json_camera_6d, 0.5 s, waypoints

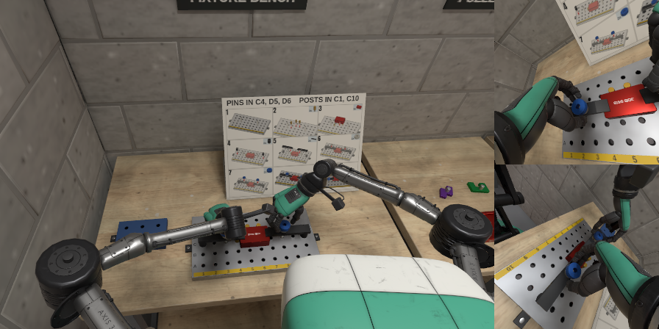R 116 181 939, -4 69 73, -92 26 -29, 39, tips 14 20 124, 24 74 126, 7 74 126, -10 40 66, -21 39 59. L -64 195 918, -3 70 72, 40 67 -63, 39, tips 15 -19 125, 24 -74 126, 6 -73 125, -10 -40 66, -21 -39 60. Base. Camera 888, 4 -70 -71
{"right": {"position": [0.116, 0.181, 0.939], "rotation": [0.389, 0.679, -0.623, -0.921, 0.260, -0.291], "gripper": 0.039, "thumb": [0.014, 0.020, 0.124], "index": [0.024, 0.074, 0.126], "middle": [0.007, 0.074, 0.126], "ring": [-0.010, 0.040, 0.066], "little": [-0.021, 0.039, 0.059]}, "left": {"position": [-0.064, 0.195, 0.918], "rotation": [0.916, -0.270, 0.296, 0.400, 0.666, -0.630], "gripper": 0.039, "thumb": [0.015, -0.019, 0.125], "index": [0.024, -0.074, 0.126], "middle": [0.006, -0.073, 0.125], "ring": [-0.010, -0.040, 0.066], "little": [-0.021, -0.039, 0.060]}, "base": [0.000, 0.000, 0.000]}

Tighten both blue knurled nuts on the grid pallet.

{"right": {"position": [0.114, 0.184, 0.938], "rotation": [0.940, 0.270, -0.210, -0.340, 0.669, -0.661], "gripper": 0.040, "thumb": [0.015, 0.020, 0.124], "index": [0.024, 0.073, 0.126], "middle": [0.007, 0.074, 0.126], "ring": [-0.010, 0.041, 0.065], "little": [-0.021, 0.039, 0.060]}, "left": {"position": [-0.065, 0.196, 0.919], "rotation": [0.329, -0.665, 0.670, 0.944, 0.257, -0.208], "gripper": 0.039, "thumb": [0.015, -0.020, 0.125], "index": [0.024, -0.074, 0.126], "middle": [0.006, -0.073, 0.125], "ring": [-0.010, -0.040, 0.066], "little": [-0.021, -0.039, 0.059]}, "base": [0.000, 0.000, 0.000]}
